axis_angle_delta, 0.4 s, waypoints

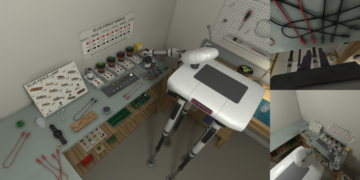R 575 -196 915, -54 -4 -84, 7 -100 0, 24. Base. Camera -90 969 2166, 39 -53 -76, -74 -67 9

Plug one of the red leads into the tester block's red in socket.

position: -0.4 0.1 -5.6; rotation: 0.03 0.01 1.00 0.5
base: 0.0 0.0 0.0
